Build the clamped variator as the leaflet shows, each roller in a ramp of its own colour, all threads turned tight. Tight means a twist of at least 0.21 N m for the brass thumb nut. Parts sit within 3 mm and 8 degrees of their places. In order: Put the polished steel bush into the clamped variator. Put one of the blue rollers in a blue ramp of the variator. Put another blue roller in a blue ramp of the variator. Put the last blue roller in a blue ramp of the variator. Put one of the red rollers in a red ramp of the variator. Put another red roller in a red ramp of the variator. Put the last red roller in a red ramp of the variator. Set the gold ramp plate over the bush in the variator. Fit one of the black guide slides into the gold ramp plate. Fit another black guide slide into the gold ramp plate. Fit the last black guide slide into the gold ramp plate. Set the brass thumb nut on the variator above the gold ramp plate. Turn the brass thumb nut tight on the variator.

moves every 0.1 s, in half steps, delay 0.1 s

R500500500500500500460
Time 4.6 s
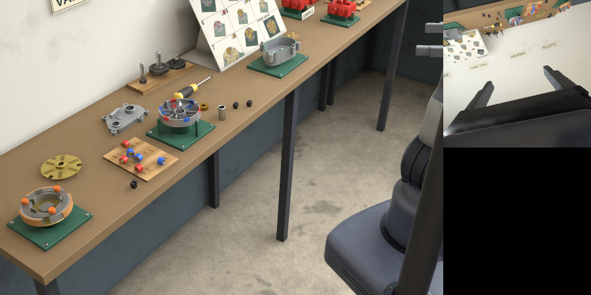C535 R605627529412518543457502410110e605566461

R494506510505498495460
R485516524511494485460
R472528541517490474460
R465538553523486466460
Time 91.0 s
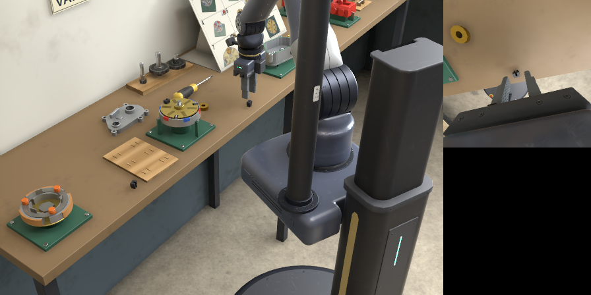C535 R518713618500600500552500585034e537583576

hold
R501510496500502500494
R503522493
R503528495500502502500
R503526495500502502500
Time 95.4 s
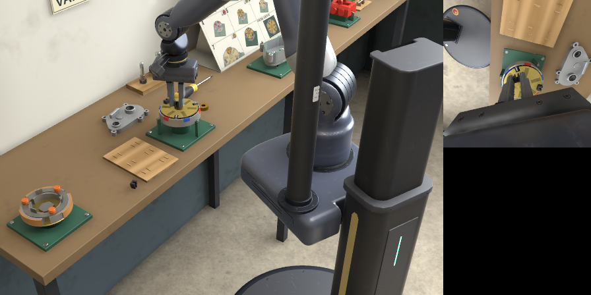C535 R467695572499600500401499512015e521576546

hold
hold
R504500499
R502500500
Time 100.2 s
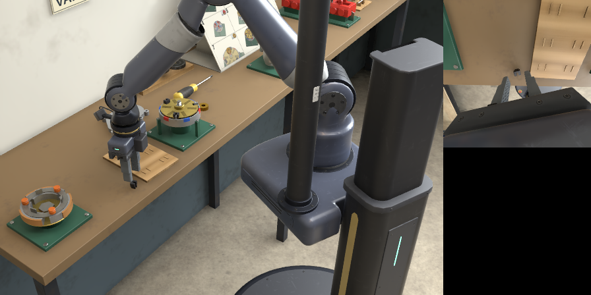C535 R442713521500600500532500595034e497589524

R500498500
hold
R500506500500500500494
R502516502500502500500
R502524502500504500500
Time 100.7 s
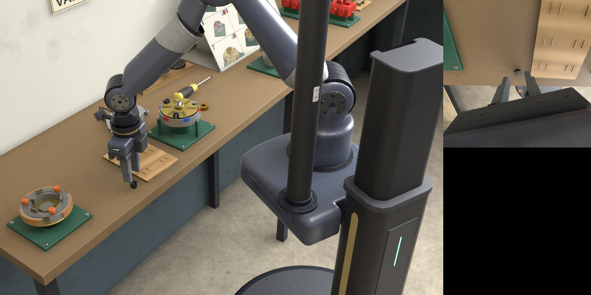C535 R442714521500600500532500595028e496590524

R502528502500504500500
R500524502498504500500
R500516502
R502510502500502502500
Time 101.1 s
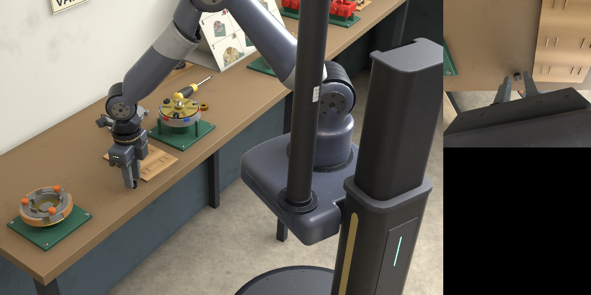C535 R442719521500600499534500594028e493593524

hold
hold
hold
R502498500500500500472
hold
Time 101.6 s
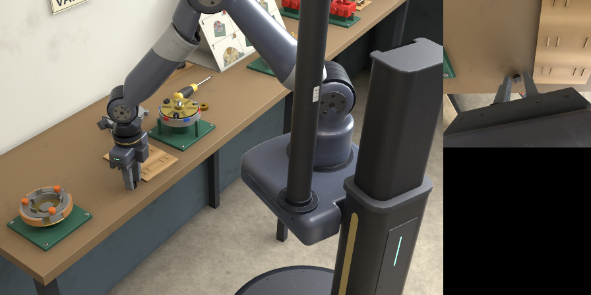C535 R442720521499600500535500594028e493593524

hold
hold
hold
hold
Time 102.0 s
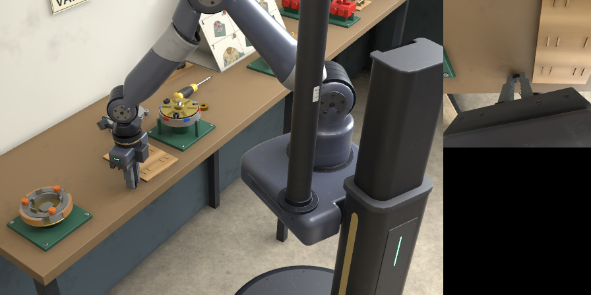C535 R442720521499600500535500594015e493593524

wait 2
R503476503
R503450505500496502500
R507426513500490510500
R512412524502482518500
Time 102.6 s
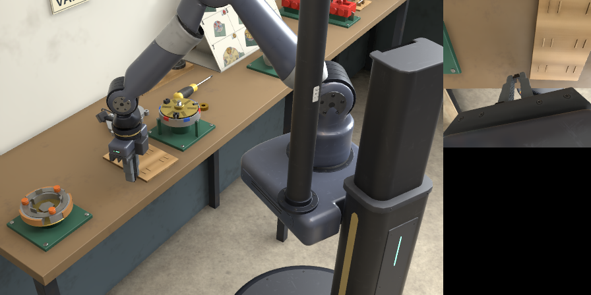C535 R443711522496600500532501595015e499587525

R520406543505474523500
R528410561508470525500
R542434585511470522500
R552462603516470515500
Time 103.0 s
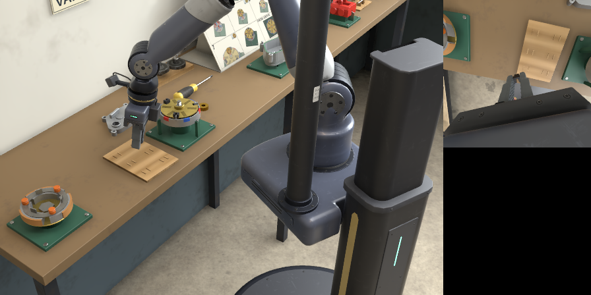C535 R448693535478598502511500599015e519574530

R557486608516470507500
R559496608515472501500
R564500611511472493500
R563500607507474486500
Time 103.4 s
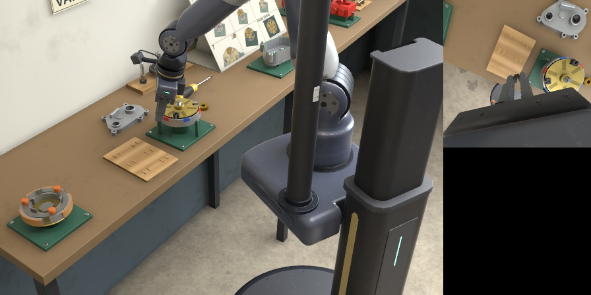C535 R461691559476597506489491599015e529571537

R566502608503472479500
R564504600501474475500
R557508590499476476500
R547512571497478478500
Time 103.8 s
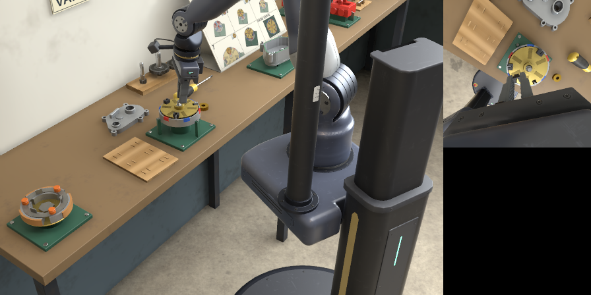C535 R474692580490599503469494595015e529572546

R534516552496482482500
R522518534495488489500
R512512516
hold
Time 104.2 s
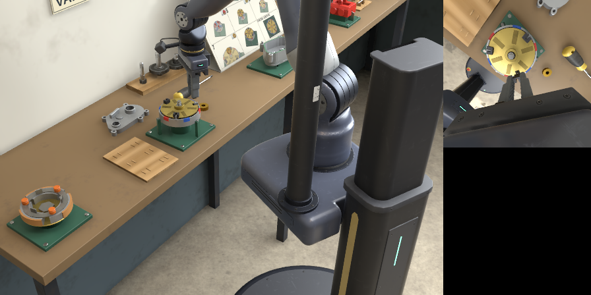C535 R479695588499600500459500591015e526575552

hold
R502498500500500498500
hold
hold
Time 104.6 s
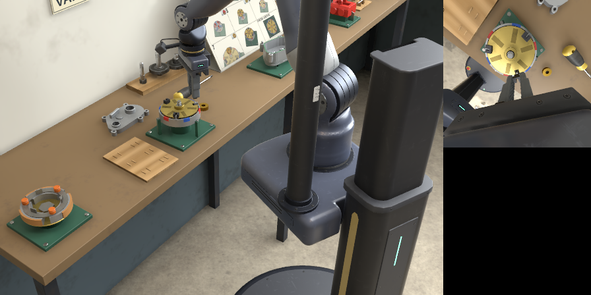C535 R479695588500600500459500591015e526575552

R502500500
R502504500
R502508500
R500510500
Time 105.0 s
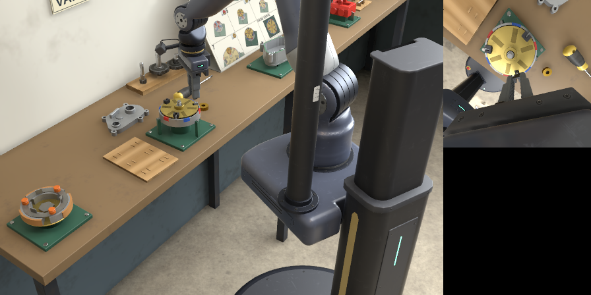C535 R479696588500600500459500591015e525576553

R500512500
R502510500
R502510500
R502510500
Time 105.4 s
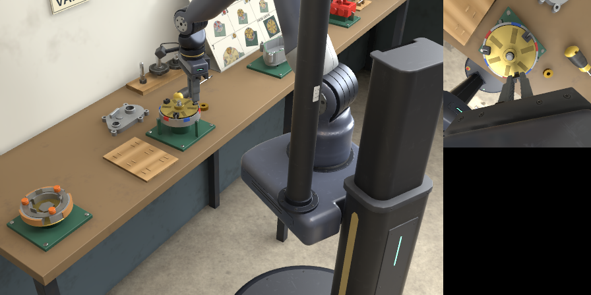C535 R479698588500600500459500591015e524577554

R502512500
R502512500
R502510500
R502508500
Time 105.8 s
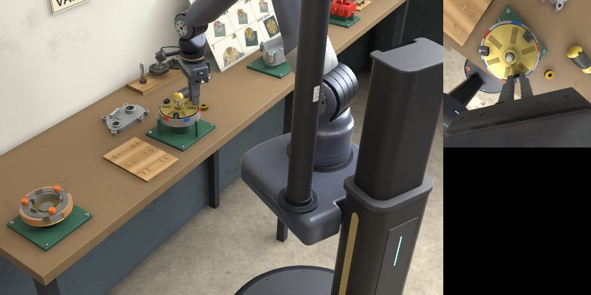C535 R479701588500600500459500591015e522578555

hold
hold
hold
R502500500500500500510
R502500500500500500509
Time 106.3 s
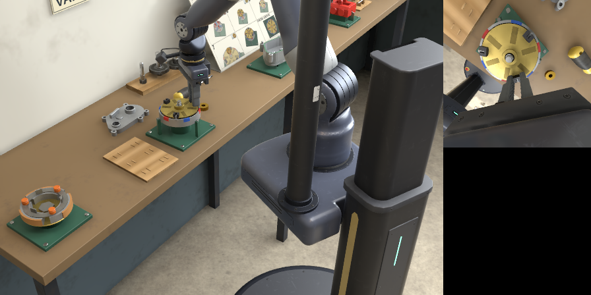C535 R479702588500600500459500591015e522578555

hold
hold
R502492502
R503472505500502500500
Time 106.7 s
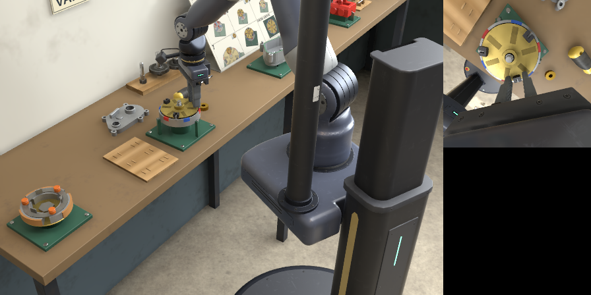C535 R479701588500600500459500591024e522578555

R503458514500510500528
R507468531500526500500
R512484551500540500500
R512492563500550500500
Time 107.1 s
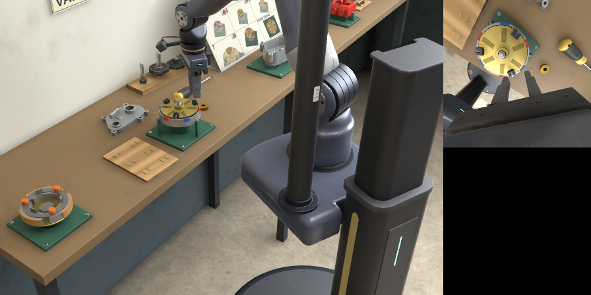C535 R480695595500600500477500597043e525577556

R513496565500554500500
R512506561500556500500
R510518553500556500500
R508532543502556500500
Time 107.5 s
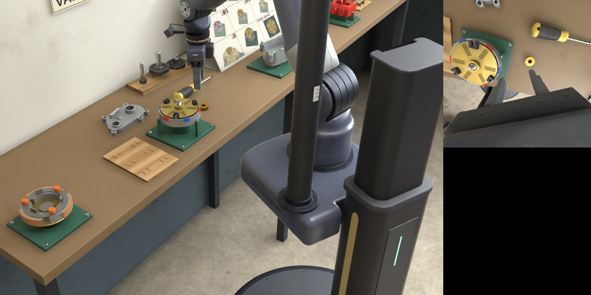C535 R481696606500600499513501599052e525579561

R507546531502554500500
R505556523500554500500
R504560518500552500500
R505554513500544500500
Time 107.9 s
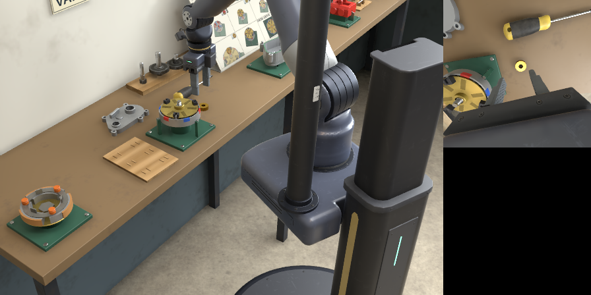C535 R482708614500600499556500583052e520587571

R504544509502536502500
R504532507502526502500
R503520503500518500500
hold
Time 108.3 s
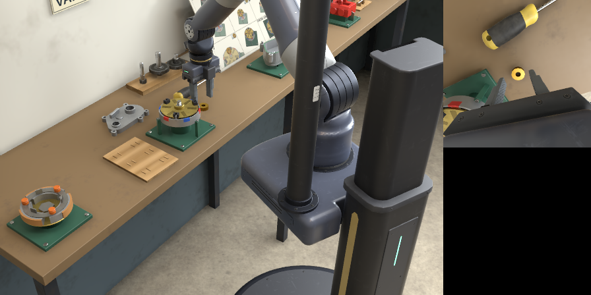C535 R483716615500600500572500569052e517591575

R500500500
hold
hold
R502500498500500500492
R503504497500498500500
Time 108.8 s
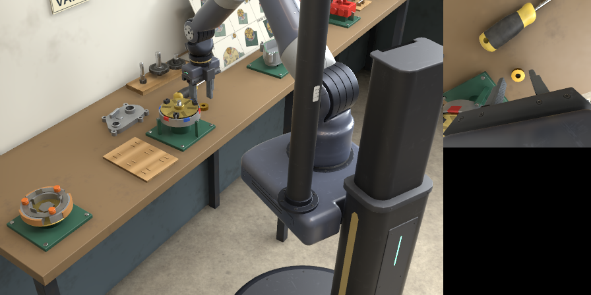C535 R483716616500600500573500569051e517591575

R505508497500496502500
R506510499500496502500
R504510499
R502510500
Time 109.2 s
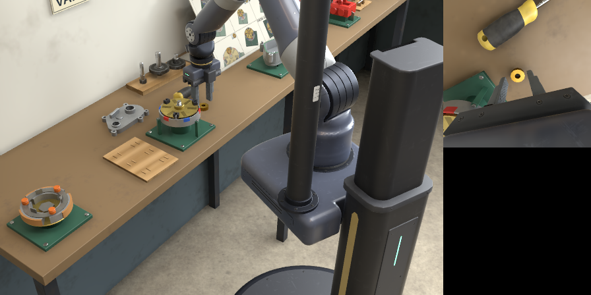C535 R483718615499600500571500570044e517592576

R502510498500498500500
R502510500
R502510500
R502510500
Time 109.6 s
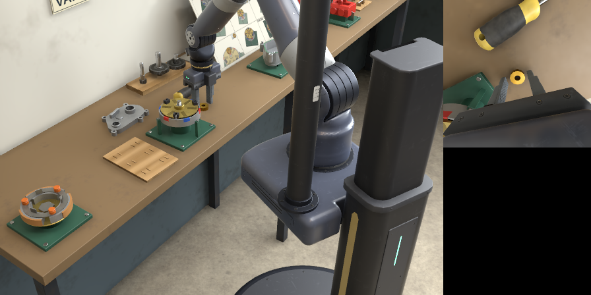C535 R483721615500600500571500571044e516593577

R502508498
hold
R502502500
R502502500
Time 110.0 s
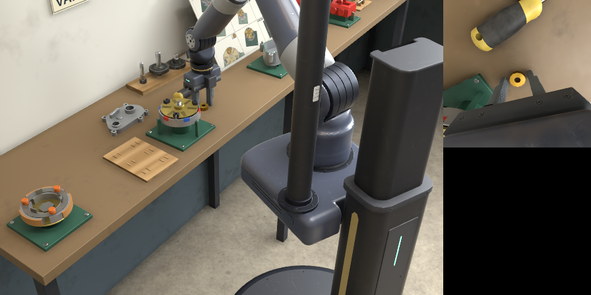C535 R483722615500600500571500571044e515594578

R502502500
R502498500
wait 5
R502500498500500500460
R502500498500500500460
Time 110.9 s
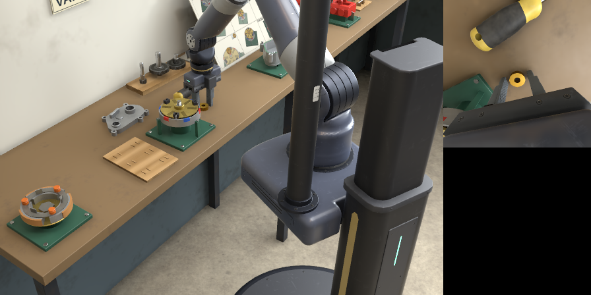C535 R483723615500600500571500571044e515594578

R500498500500500500460
R500498500500500500466
hold
hold
hold
